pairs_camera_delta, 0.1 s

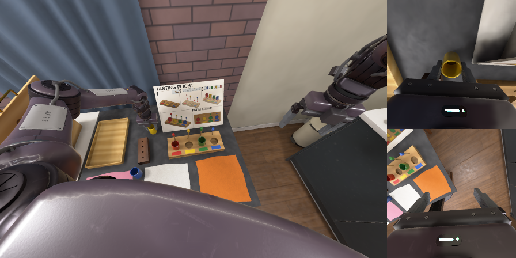R 352 -6 416, 0 55 83, 97 21 -14, 110. L -272 -5 841, 0 55 83, 99 -9 6, 45. Base. Camera 750, 0 -55 -84

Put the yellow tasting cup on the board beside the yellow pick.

R: position x=+0 y=+0 z=+0 rotation rx=+0.1 ry=+0.0 rz=+0.0 | L: position x=+1 y=-10 z=-17 grip=-5 | base forward=+0 left=+0 turn_left=+0.0
